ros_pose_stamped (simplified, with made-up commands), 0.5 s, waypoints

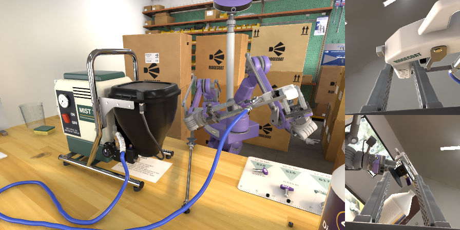R 298 572 226, -48 75 46, 72 2 70, 43. L 245 763 317, 70 22 68, 64 -61 -46, 32. Camera 787 1211 447, -30 -90 -31, -95 33 -1
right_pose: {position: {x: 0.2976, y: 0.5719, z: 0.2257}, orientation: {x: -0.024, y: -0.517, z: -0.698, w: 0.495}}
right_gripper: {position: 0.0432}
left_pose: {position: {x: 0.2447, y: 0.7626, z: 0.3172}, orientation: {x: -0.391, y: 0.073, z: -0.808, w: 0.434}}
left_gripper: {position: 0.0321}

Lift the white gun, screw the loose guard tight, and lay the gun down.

right_pose: {position: {x: 0.2901, y: 0.5824, z: 0.2333}, orientation: {x: 0.137, y: -0.500, z: -0.814, w: 0.260}}
left_pose: {position: {x: 0.2449, y: 0.7622, z: 0.3197}, orientation: {x: -0.389, y: 0.067, z: -0.810, w: 0.434}}
left_gripper: {position: 0.0000}
